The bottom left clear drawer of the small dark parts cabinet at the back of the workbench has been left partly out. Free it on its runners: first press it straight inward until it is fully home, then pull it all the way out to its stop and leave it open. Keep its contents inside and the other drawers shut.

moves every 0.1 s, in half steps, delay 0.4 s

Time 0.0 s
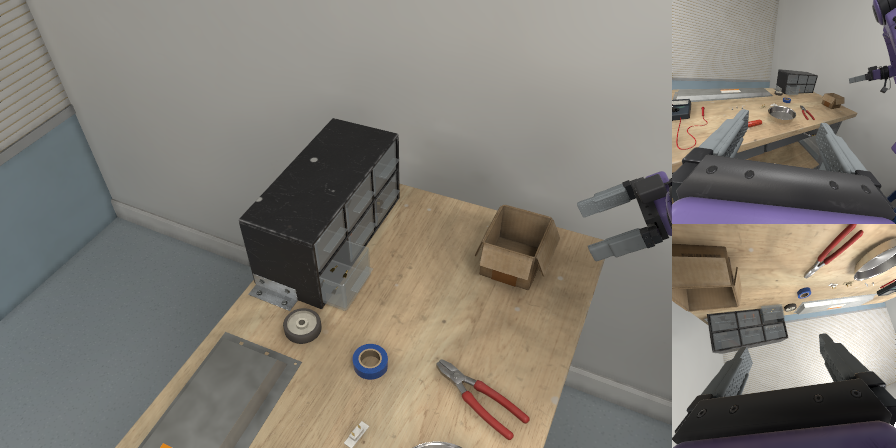C543 R582673424414550508487494401094e585606361 L561674256453507588588502547094e651644161

hold
R499500503502500499500
R495498509511496495500
R486496522528488490500
R472494536551480482500e466526482
R458492549571470473500e449542474
R440490562589462465500e434560466
R418488567604450458500e429574459
R398492570617440452500e428592456
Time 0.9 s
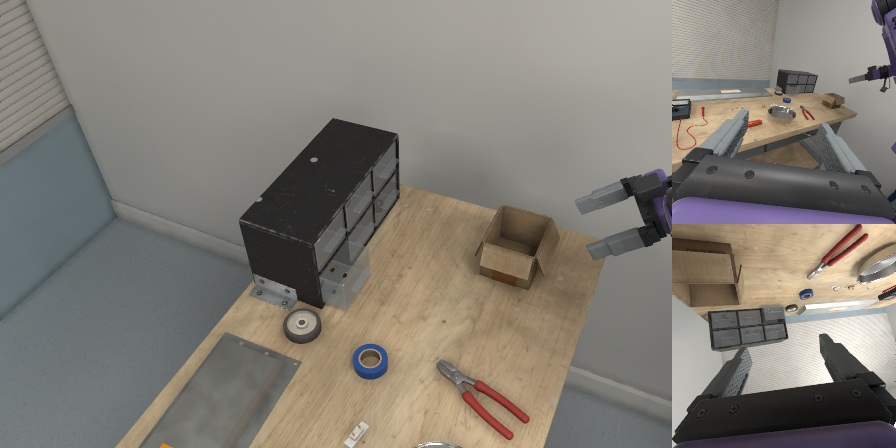C543 R581672426415551509489500401094e584606360 L561674256453507588588502547094e651644161

R375500564623430447500e429608453
R356514555624422445500e432622451
R341532540622418444500e440634454
R333556524615414444500e451642454
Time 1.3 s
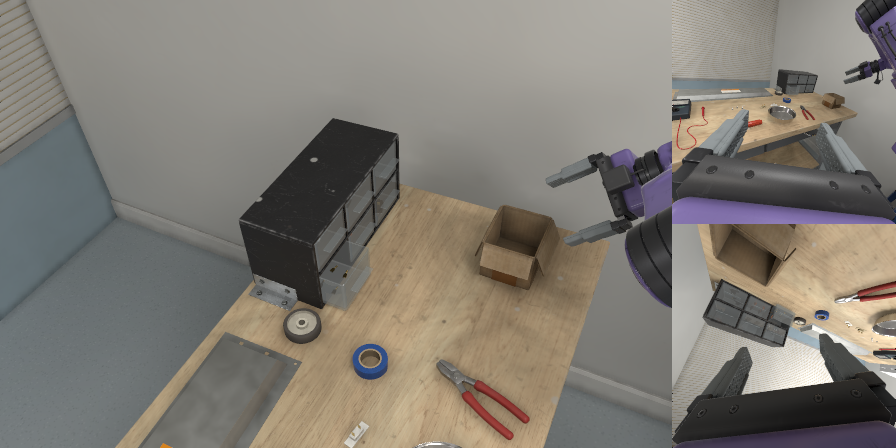C543 R571671436422560519515547413094e574615355 L561674256453507588588502547094e651644161

R332582507608414447500e465646461
R344604493597418452500e479644463
R362622480586424457500e492638468 Le500498500
R387630474573432463500e503626472
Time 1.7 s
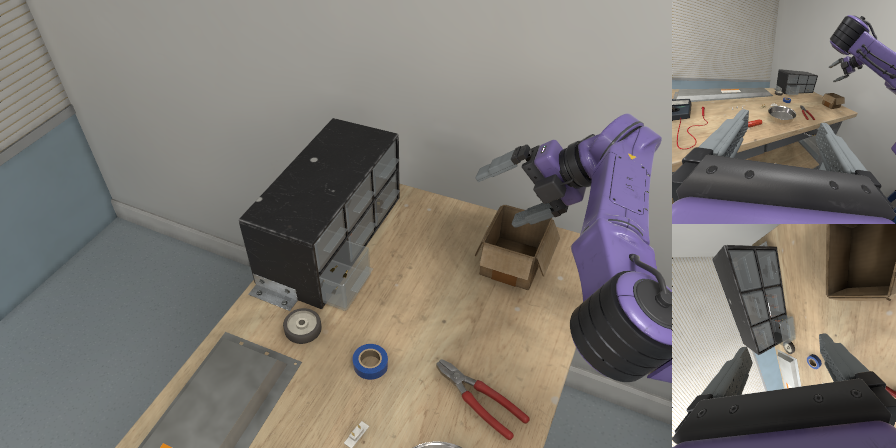C543 R548672446432565533563575482094e562635348 L561674256453507588588502547094e651644161

R413628471560440467500e510608478
R438616473548452474500e514594487
R456596476535464480500e515574489
R475568483523476488500e512550492
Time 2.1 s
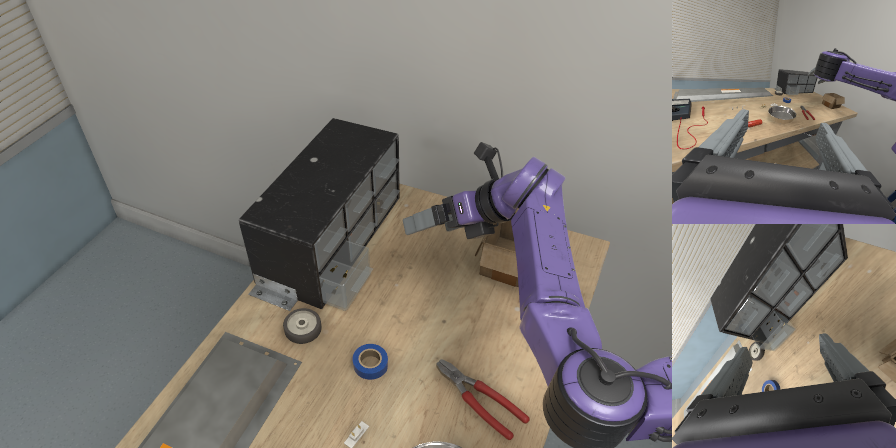C543 R520689446434564538572540557094e557660342 L561674256453507588588502547094e651644161

R487538490513486494500
R496514495
hold
hold
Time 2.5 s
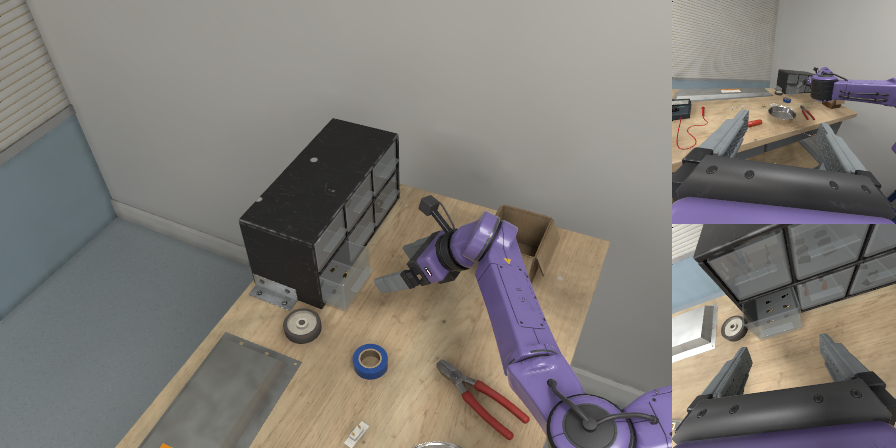C543 R507710442433564537553506585094e559677339 L561674256453507588588502547094e651644161

hold
R491510504500500500487
R480522509
R464536518
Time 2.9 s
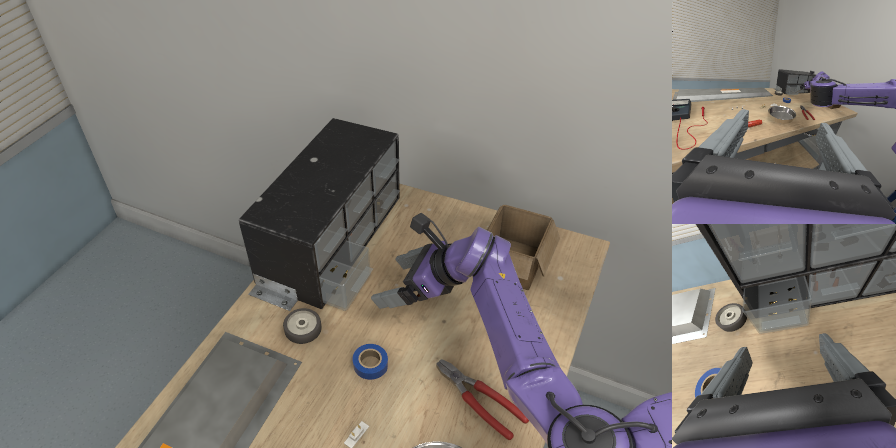C543 R505715440433564537548500588094e560681338 L561674256453507588588502547094e651644161

R451540524
R447530528500502500500
R449518527
R452504526
